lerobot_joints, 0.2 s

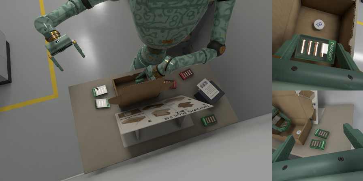R joints -39 30 66 107 -92 93 -97, 246 -515 235, 79 48 -37, 52 -85 0, 110. L joints 45 3 -77 91 -154 66 -21, 349 -183 83, 10 -64 -76, -99 -15 0, 83. Torso joints 438. Base. Camera 705 -326 946, -35 12 -93, 16 98 6
{"right_j1.pos": -39.3, "right_j2.pos": 29.6, "right_j3.pos": 65.7, "right_j4.pos": 107.3, "right_j5.pos": -92.2, "right_j6.pos": 92.8, "right_j7.pos": -97.1, "right_grip.pos": 100, "left_j1.pos": 45.1, "left_j2.pos": 3.0, "left_j3.pos": -77.2, "left_j4.pos": 90.7, "left_j5.pos": -154.5, "left_j6.pos": 66.2, "left_j7.pos": -20.6, "left_grip.pos": 75, "t1.pos": 437.6, "forward.pos": 0.0, "left.pos": 0.0, "turn_left.pos": 0.0}

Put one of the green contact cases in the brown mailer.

{"right_j1.pos": -39.3, "right_j2.pos": 29.6, "right_j3.pos": 65.7, "right_j4.pos": 107.3, "right_j5.pos": -92.1, "right_j6.pos": 92.8, "right_j7.pos": -97.2, "right_grip.pos": 100, "left_j1.pos": 42.5, "left_j2.pos": -2.3, "left_j3.pos": -77.8, "left_j4.pos": 79.7, "left_j5.pos": -153.6, "left_j6.pos": 59.7, "left_j7.pos": -23.0, "left_grip.pos": 66, "t1.pos": 437.7, "forward.pos": 0.0, "left.pos": 0.0, "turn_left.pos": 0.0}
